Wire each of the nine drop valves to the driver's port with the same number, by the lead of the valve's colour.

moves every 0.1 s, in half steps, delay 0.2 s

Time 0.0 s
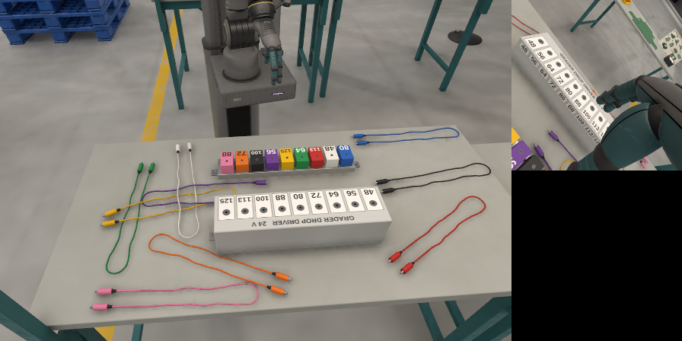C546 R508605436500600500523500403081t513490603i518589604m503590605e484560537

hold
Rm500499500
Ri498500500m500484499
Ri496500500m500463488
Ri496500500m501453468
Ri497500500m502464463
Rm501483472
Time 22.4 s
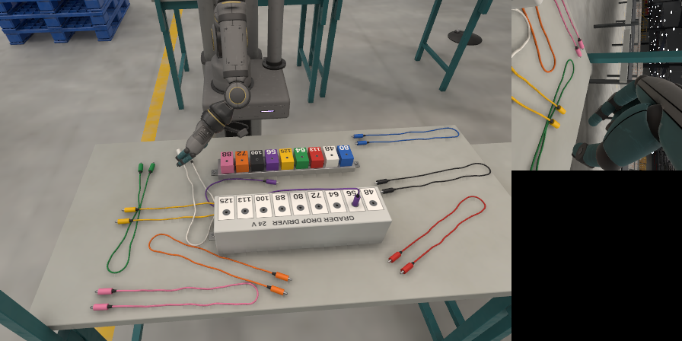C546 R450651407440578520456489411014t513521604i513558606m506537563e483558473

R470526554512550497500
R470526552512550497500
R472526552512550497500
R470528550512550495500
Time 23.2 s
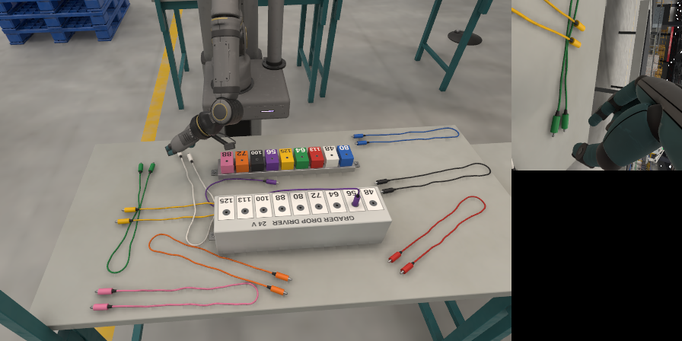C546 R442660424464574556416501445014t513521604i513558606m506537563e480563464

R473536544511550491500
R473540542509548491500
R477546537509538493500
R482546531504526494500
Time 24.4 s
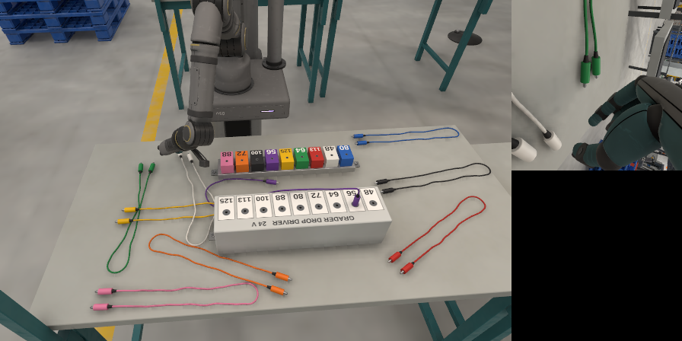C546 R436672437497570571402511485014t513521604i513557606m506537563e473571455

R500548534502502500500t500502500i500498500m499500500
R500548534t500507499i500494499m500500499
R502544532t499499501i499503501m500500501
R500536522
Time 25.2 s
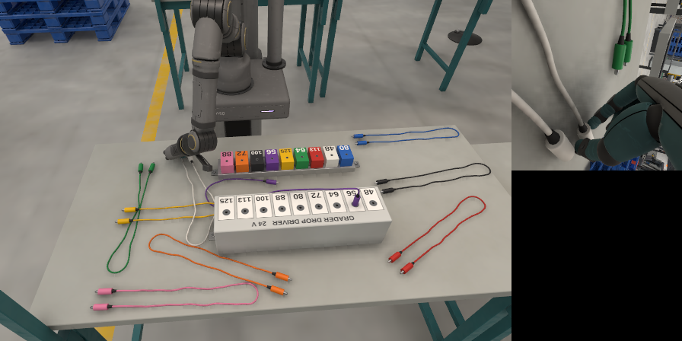C546 R436684445497570572402511485008t512525605i513553605m506537562e473576451

Rt500507499i500496500
hold
Ri500496500
Ri501496499
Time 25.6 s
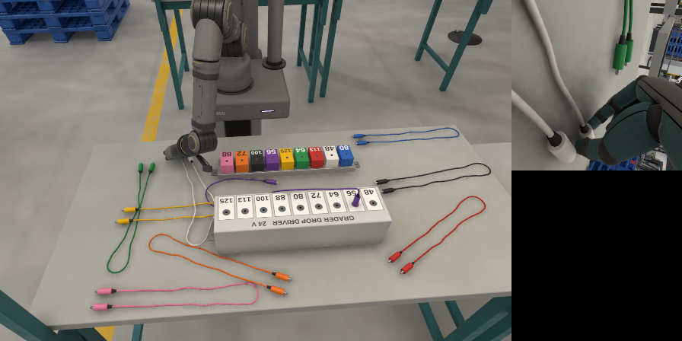C546 R436684445497570572402511485005t512527605i513552605m506537562e473577451

Rt502510497i502490497m500500498
Rt502516494i503484494m500500497
Rt502517493i503483493
Ri503482493m500500497
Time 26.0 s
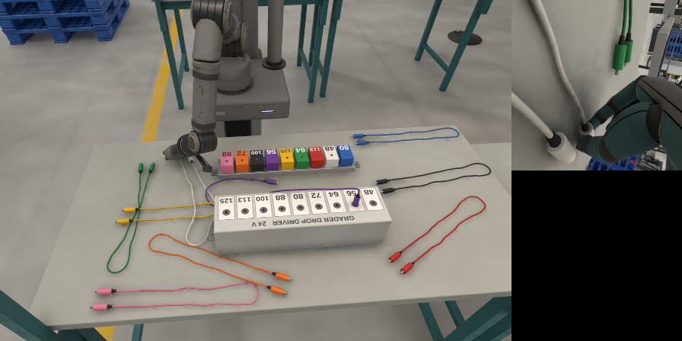C546 R436684445497570572402510485002t512530604i513552605m506537561e473577451

hold
Rm500500497
R504504500
R504498500
R504488500t502515495m500500498
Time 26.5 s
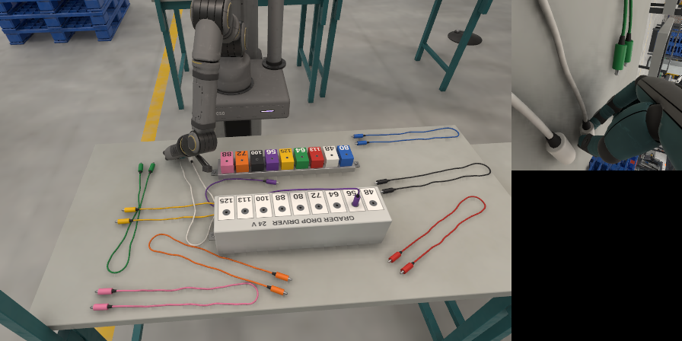C546 R436684445497570572402510485001t512531604i513552605m506537558e473577451

R502474500
R500460500t502513496i503484494m500500498
R498450500t501508498i502490497m500500498
R498456500t501507498i501492497m500500498
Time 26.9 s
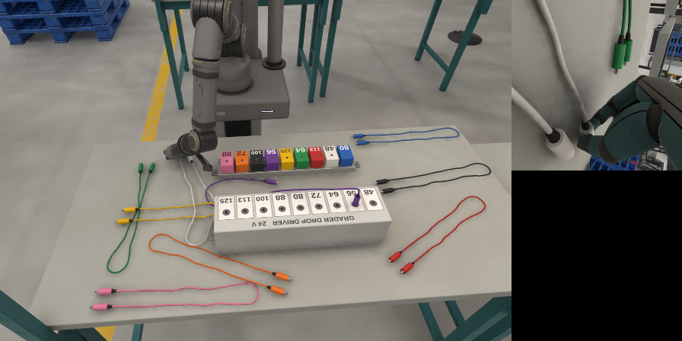C546 R436682445497570572402511485002t512530604i513551605m506537555e473574453

R498470500
hold
R500494500
hold
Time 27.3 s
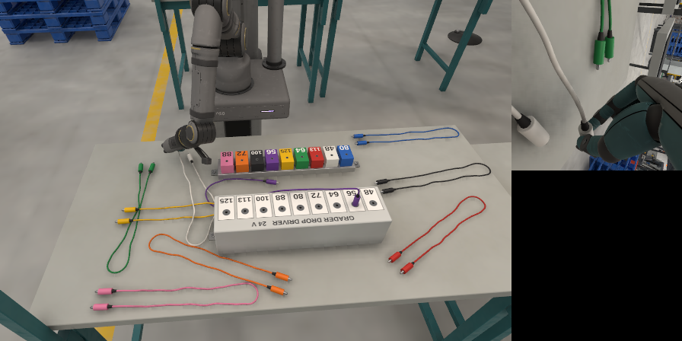C546 R436676445498570572402512485003t513529605i513551605m506537553e473571456

hold
hold
R500516500
R500532500
R500546498
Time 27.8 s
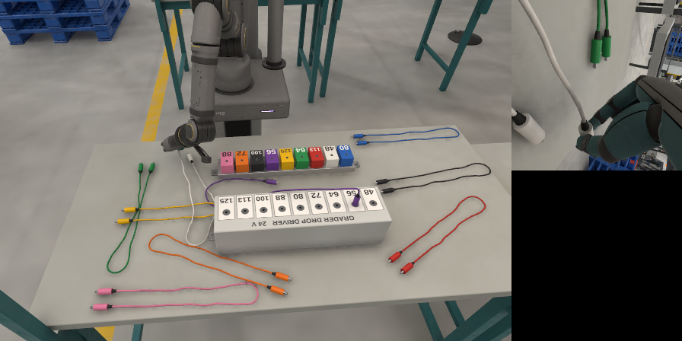C546 R436675445498570572402511485003t513529605i513551605m506537553e473571456

R498550498t500506498i501493498
R498540500t500502500i500498500
R500528500t500499500i500501500e507520482
Rt500499500i500501500
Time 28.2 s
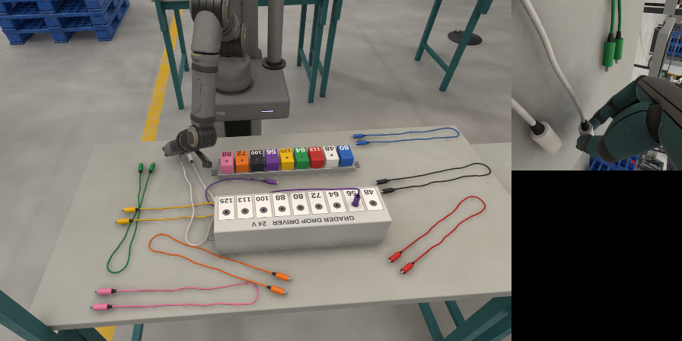C546 R436682445497569572402511485003t513529605i513551605m506537553e472575452

Rt500498500i500502500
Rt500498500i500503500
R500500500t500493500i500506500m500500501
R500478500i500508500m500499504
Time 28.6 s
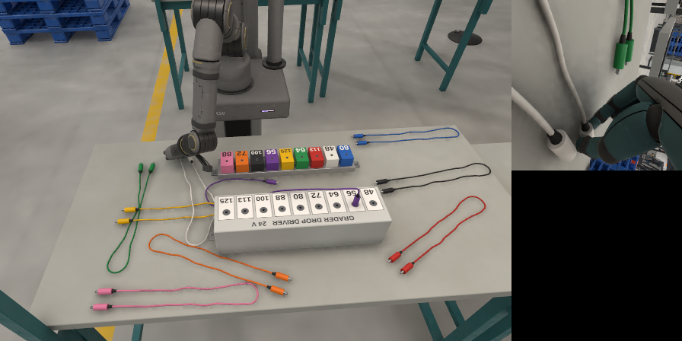C546 R436684445497570572402511486005t512527605i513553605m506537553e473576451

R498454494i500509501
R498434466i500505501m500499506
R498430440i500499500m499500505
R500448440i500497500m499500504
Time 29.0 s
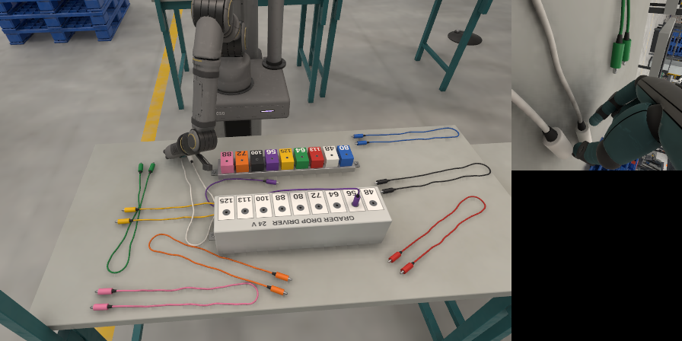C546 R436680445497570572402511485015t512521605i513561605m506536557e473573454

Rm500501503
Ri500498500
hold
hold
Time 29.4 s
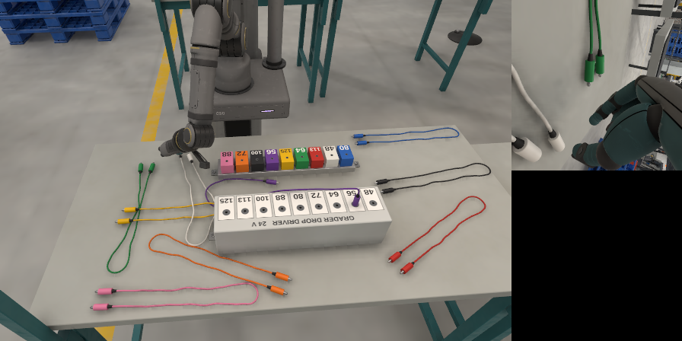C546 R436673437498570572402511485015t512520605i513559606m505536562e473572455

hold
R500482500
R498468500
R498468500
R498482500
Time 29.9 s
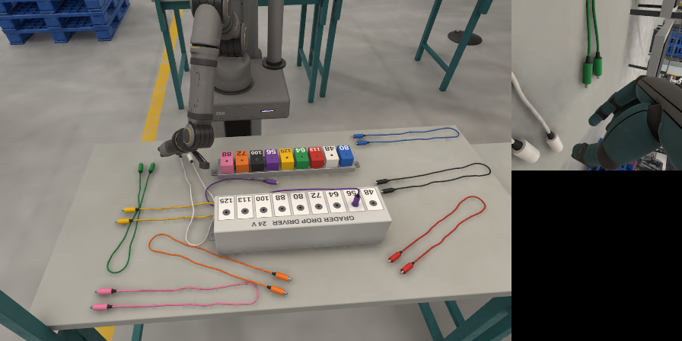C546 R436672437497570572402511485015t512520605i513558605m506537562e473571456

R500506500
R500524500
R500526500
hold
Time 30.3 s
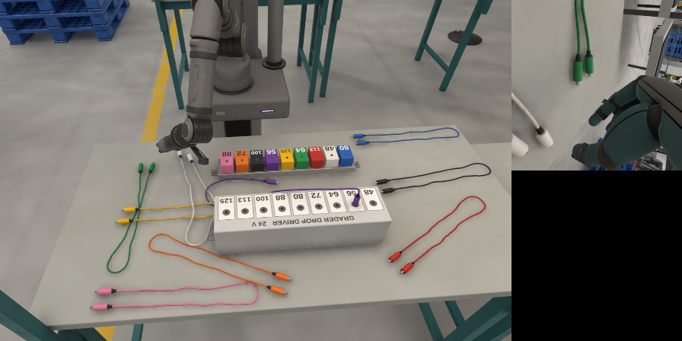C546 R436669437498570572402512485015t512520605i513558605m506537562e473570456

hold
hold
hold
R499514512500504500500t501504500i500497500
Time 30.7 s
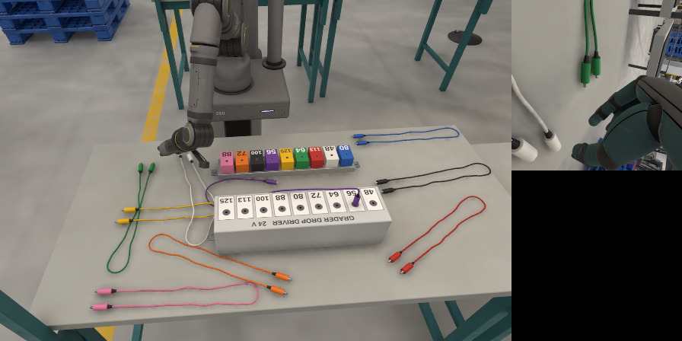C546 R436672437498570572402511485015t512520605i513558605m506537562e473572455

R498528524500510500500t500504499i500496499
R498542534500514500500t501510498i501491498m500500498
R498546536500514500500t500502499i500497499m499500500
R500550536500510500500t501507498i501493498m500500499
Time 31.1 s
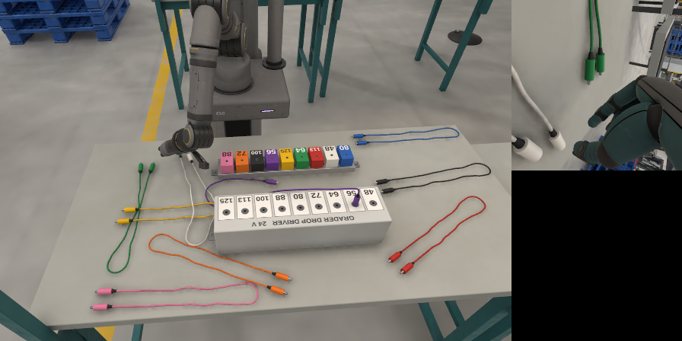C546 R436675439500570572401511489008t513525604i513554605m506537562e472573454

R500548534t500499500i500501500m500500501
R500540526t500505499i500495499m500500499
R499530514t500510497i501491497m500500497
R500520506t499496502i499505502m500500501
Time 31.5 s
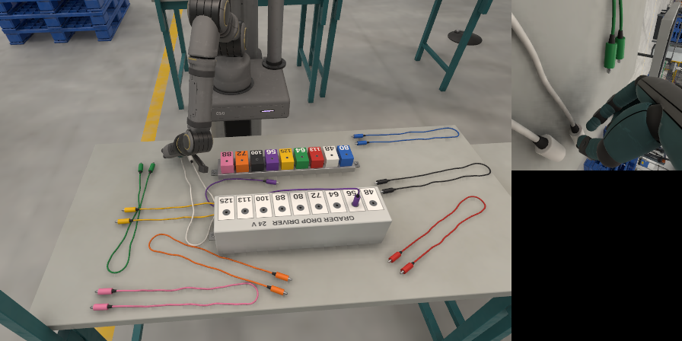C546 R436683445503570572401511493003t513528603i514550604m505537562e471576451

Rt501494502i499507502
Rt503502500i500499500m500500502
R500510502t503513496i501494498m500500498
Rt502518494i502488496
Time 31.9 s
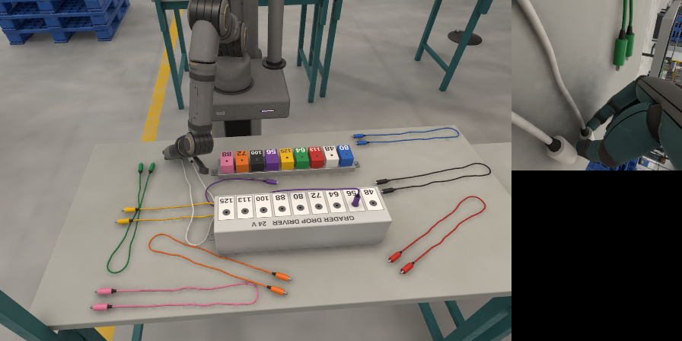C546 R436684445503570572401511493006t512525605i513550604m505537562e471577450

Rm500500497
Rt502516495i502488496m500500497
hold
Rm500500497
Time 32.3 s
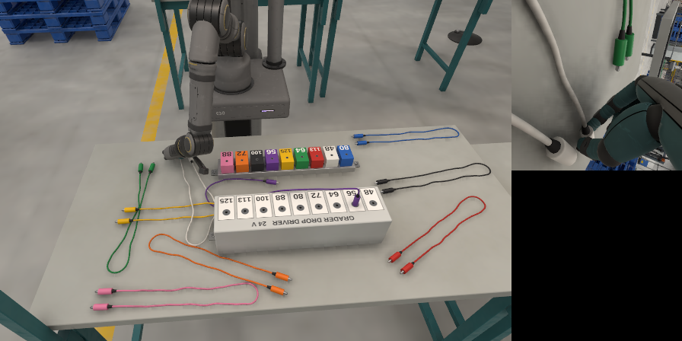C546 R436684445503570572401510493003t512528604i513549604m506537558e471578450

hold
R500506502
R500500502m500500498
R500490502
R500476502e507482515
R500460502i502487495m500500498
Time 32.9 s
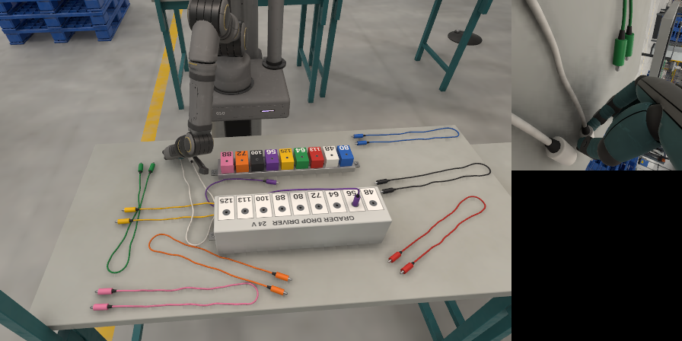C546 R436684445503570572401511493002t512528604i513549604m506537555e471577450

R500448500t502509497i502491497
R500450498t501504499i501495499m500501498
hold
hold
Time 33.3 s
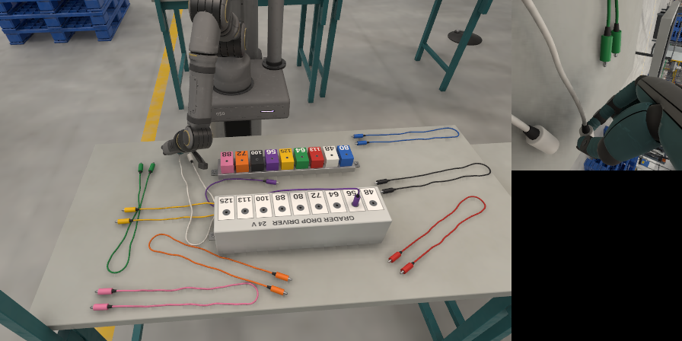C546 R436679445503570571401511493003t513529604i514550604m506537553e472574453

R500494500t501507498i501493498
hold
hold
hold
R502472498498498500500
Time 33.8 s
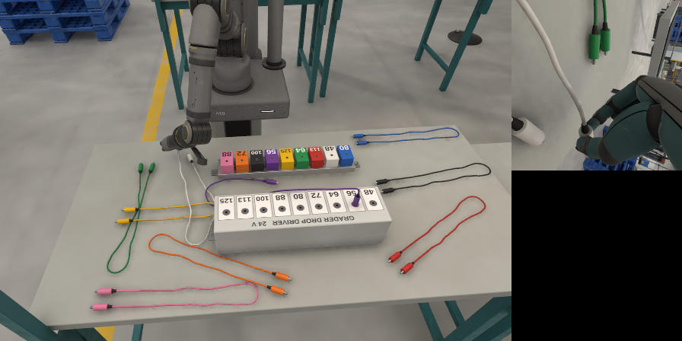C546 R436675445503570572401511493004t513528604i514550605m506538553e472571456

R508444495496496500500
R525408488488486499500
R543386481480476499500
R566378473474468498500
R583380466472464498500t500509498i501491497
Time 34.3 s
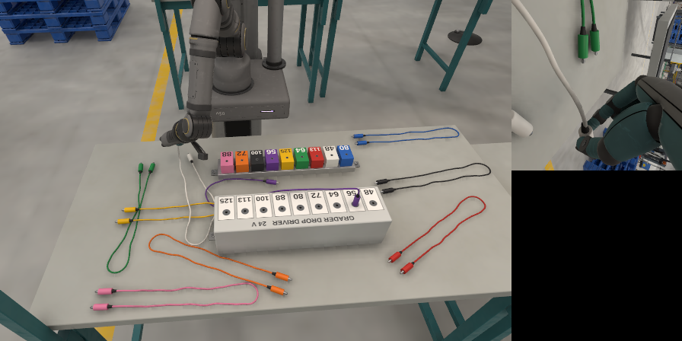C546 R438667444501572569401511489004t513528604i514550605m506538553e474563464

R597392459472464496500t500510497i501489496
R606404451472462494500t501512496i502488495
R616420446472462492500t501514495i502486494
R622432442473462490500t501515495i503485494
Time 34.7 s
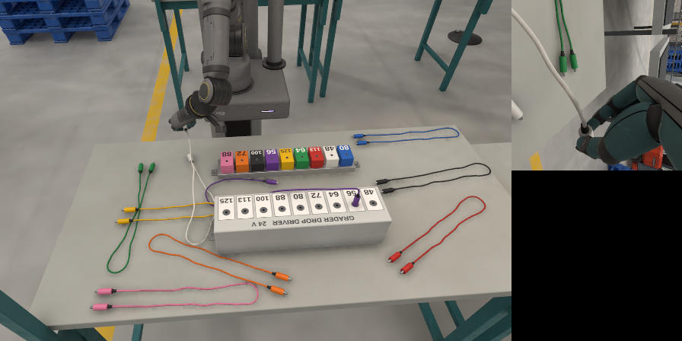C546 R450649438490582556405509469003t512528604i513550605m506538553e479554482

R628446441473462488500t501516494i503484494
R631456439473462486500t501514495i502486495
R633468437475462484500t501513496i501488496
R633474435475462482500t501507498i501493497
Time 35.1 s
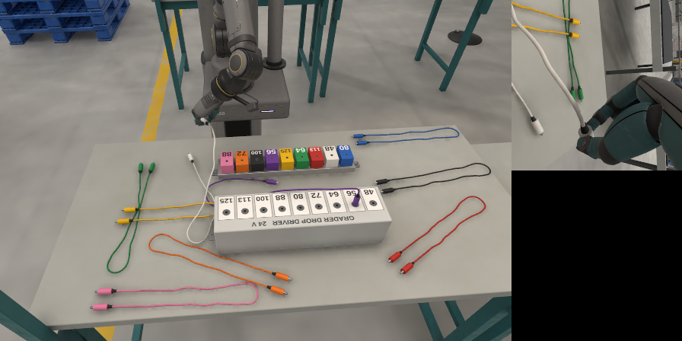C546 R469639429484590541414507449003t512529604i514549605m506538553e481552490

R633482435475462482500t501506498
R635486435475462480500t501508498i502491497
R635492435477460480500t501510497i502489496
R633496435479460479500t501512496i502488496
